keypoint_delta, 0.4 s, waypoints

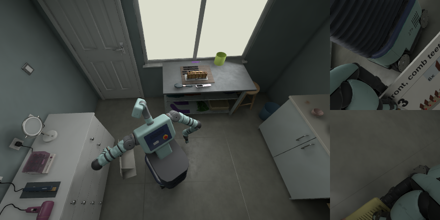R 219 1770 710, -8 94 33, 23 34 -91, 0, tips 13 34 104, 17 45 106, 4 46 105. L -582 1583 461, -20 98 -4, -96 -20 -20, 0, tips 13 -35 105, 17 -46 105, 4 -45 105. Base. Camera 1996, -3 82 57, 100 4 0

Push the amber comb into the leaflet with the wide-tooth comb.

R500500500t502510496i499492497m500497499 L496512513489497500489499499t502486495i499510496m500505498
